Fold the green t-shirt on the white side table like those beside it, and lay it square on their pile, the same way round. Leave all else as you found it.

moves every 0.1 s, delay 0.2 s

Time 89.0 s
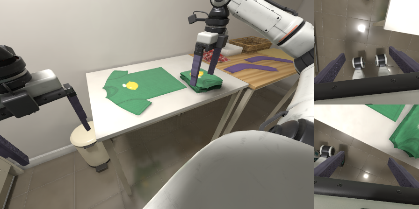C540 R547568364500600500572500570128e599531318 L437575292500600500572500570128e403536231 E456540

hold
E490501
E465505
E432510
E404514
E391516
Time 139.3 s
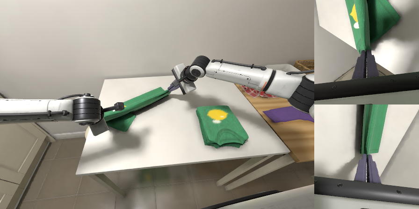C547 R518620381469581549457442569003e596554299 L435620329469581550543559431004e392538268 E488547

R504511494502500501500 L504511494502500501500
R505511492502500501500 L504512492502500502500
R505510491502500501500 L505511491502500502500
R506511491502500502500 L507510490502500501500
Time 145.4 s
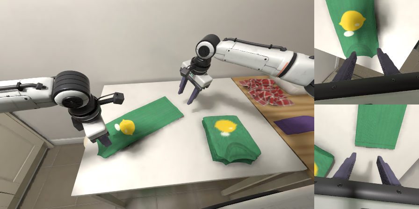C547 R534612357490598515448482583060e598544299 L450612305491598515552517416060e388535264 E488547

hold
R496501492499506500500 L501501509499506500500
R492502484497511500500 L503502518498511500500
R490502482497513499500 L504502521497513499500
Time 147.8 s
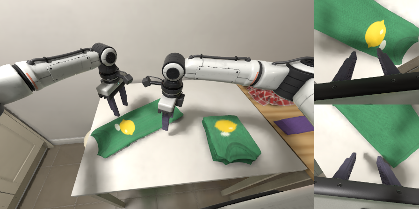C547 R510618324500600500541500591060e583549306 L458618343500600500458500409060e417542281 E488547

R483506499500513501500 L509506507500512500500
R482506499500513500500 L509506507501513500500
R482506499500513500500 L509506507501514500500
R483506499500513500500 L508506507500514500500
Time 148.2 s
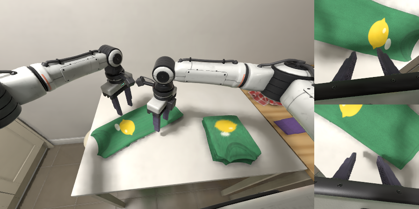C547 R502620323500600500558500582060e576551307 L462620346500600500442500419060e423544283 E488547

R483506499500513500500 L509506507500513500500
R484506498500513500500 L509506506501512500500
R484505498500512501500 L508506506501512500500
R485505499500511501500 L507505506500511500500
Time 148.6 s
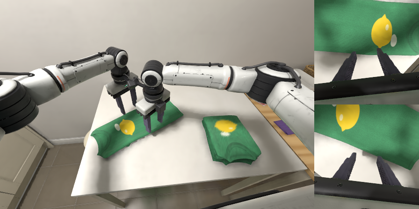C548 R495623323500600500573500568060e569553308 L466623349500600500427500432060e429546284 E488547

R487505499500510500500 L508505505500510500500
R489504500500509500500 L506504505500509500500
R491503499500507500500 L505503504500507500500
R495502500 L503501502501504500500
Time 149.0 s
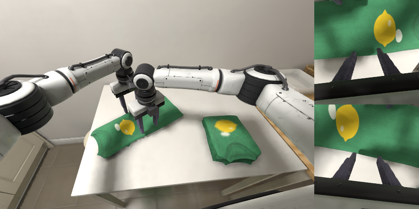C547 R489625322500600499583500556060e563555308 L469625351500600500417500444060e436548285 E488547

R498501500501501500500
hold
hold
R500504500 L500505501
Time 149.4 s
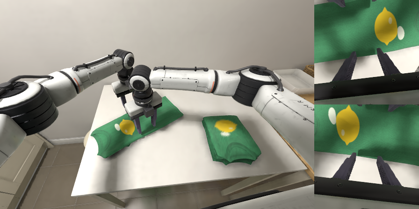C547 R488626322500600500585500553060e562555308 L470626352500600500415501448060e437548285 E488547

R500509501e500500500 L500510501
R500513501 L500513501
R500513501 L499513501
R499512501 L499512501
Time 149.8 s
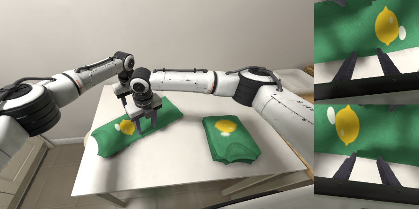C547 R488629323500600500585500553060e561556308 L470629352500600500415500447060e438550284 E488547

R499510501 L499511501
R500507500 L500508500
R500505500 L501504500
R500504500 L501503500
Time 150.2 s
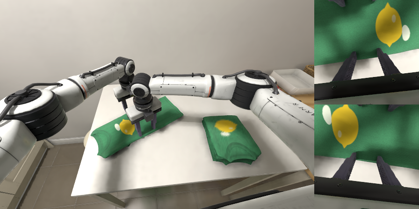C548 R488633323500600500585500553060e561558307 L470634352500600500415500447060e440553284 E488547

R500504500 L500504500
R500505500 L500505500
R500505500 L500505500
R500504500 L500504500
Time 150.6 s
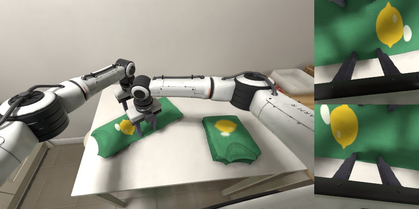C547 R488635323500600500585500553060e561559307 L470635352500600500415501447060e441554284 E488547

R500503500500500500497 L500503500
R500502500500500500509 L500503500
hold
hold
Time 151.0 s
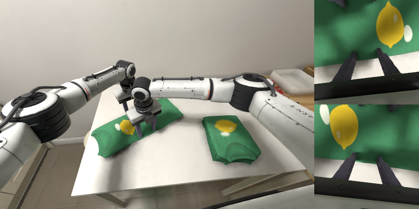C547 R487636323500600500585500553060e561559307 L470636352500600501415501447060e441554284 E488547

hold
hold
hold
hold
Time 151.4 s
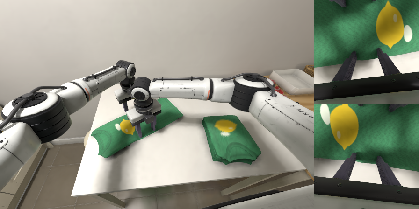C547 R487636323500600500585500553059e561559307 L470636352500600501415501447060e441554284 E488547

R500502500499500500495 L499502500499500500494
hold
R500502500500500500500
hold
hold
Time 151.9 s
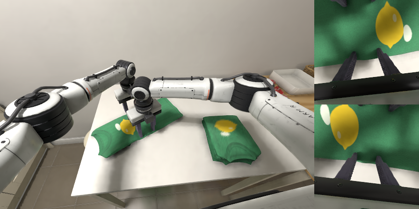C547 R487636323499600500585500553054e561559307 L470636352500600500415500448060e442554284 E488547

L500502500
R501502500500500500495 L500502500500500500495
hold
hold
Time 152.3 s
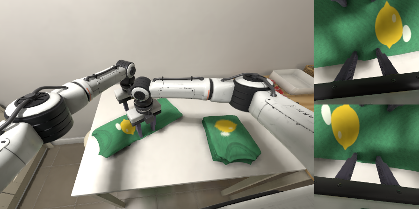C547 R487636323499600500585500553049e561559307 L470636352500600500415500448049e442554284 E488547

hold
R500502500500500500494 L500502500500500500495
hold
hold
hold
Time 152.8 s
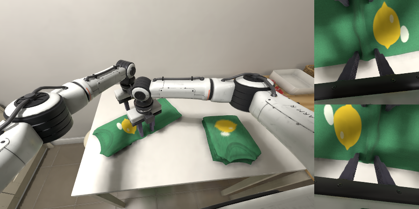C547 R487636323499600501585500553044e561559307 L470636352500600500415500448044e442554284 E488547

R501502500499500500495 L500502500500500500495
hold
hold
hold
R500502500500500499495 L499502500500499500495
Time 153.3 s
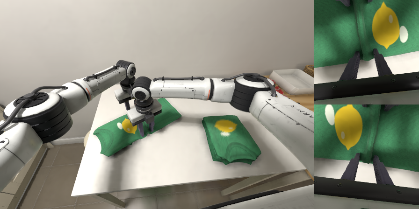C547 R487636323499600500585501553039e561560307 L470636352500600500415500448039e442554284 E488547

hold
R500502500500500500500
hold
R501502500500500500495 L500502500500500500495
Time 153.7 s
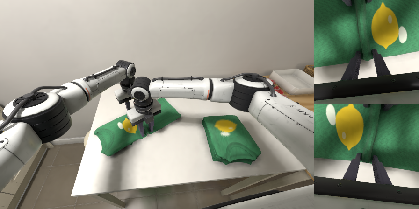C547 R487636323500600500585500553034e561559307 L470636352500600500415500447035e442554284 E488547

hold
hold
hold
R500502500500500500495 L499502500499500500494
hold
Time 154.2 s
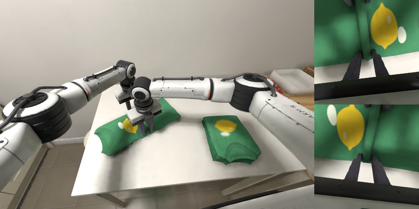C547 R487636323499600500585500553029e561559307 L470636352500600501415501447030e442554284 E488547

L500502500500500500500
hold
R501502499499500500494 L500502500500500500495
hold
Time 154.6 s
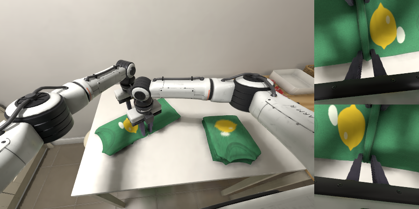C547 R487636323499600501585500553024e561560307 L470636352500600500415500447024e442554284 E488547

hold
R500502500
R500502500500500499495 L499502500500500500495
hold
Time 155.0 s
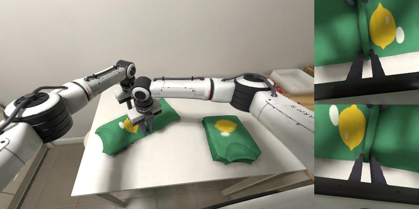C547 R487636323499600500585501553019e561560307 L470636352500600500415500447020e442554284 E488547

hold
hold
R501502500500500500495 L500502500500500500494
hold
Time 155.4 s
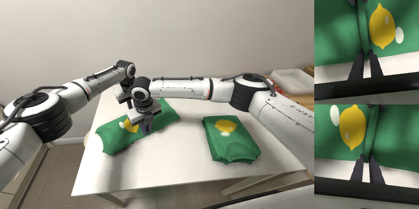C547 R487636323500600500585500553015e560559307 L470636352500600500415500447015e442554284 E488547

hold
hold
R501502500500500500496 L499502500500500500497
R501503500500500500504
hold
